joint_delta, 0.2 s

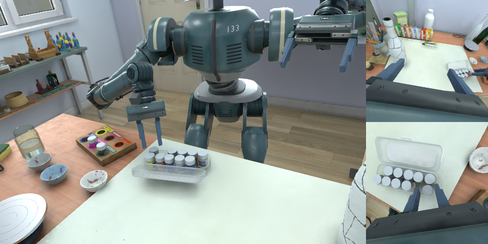R joints 50 41 -47 125 -125 98 39, 445 -146 71, 39 17 -91, 39 -92 0, 36. L joints 4 99 25 134 -92 53 33, 433 265 300, 79 -30 -53, -38 -93 -3, 110. Torso joints 260. Base. Camera 1052 171 501, -83 -29 -48, -27 96 -11

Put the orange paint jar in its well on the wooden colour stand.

R493494492501478503526500 B500500500
